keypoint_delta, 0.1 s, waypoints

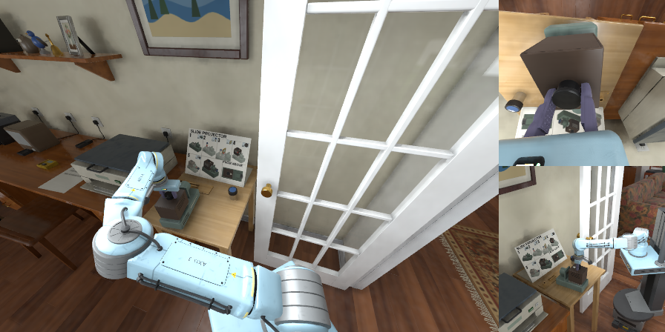R -375 571 492, -6 100 6, -100 -6 -1, 37. Head -25 39. Camera 752, 0 63 77, 100 0 0

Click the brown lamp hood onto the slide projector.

R498501503490499502509501502 E497501
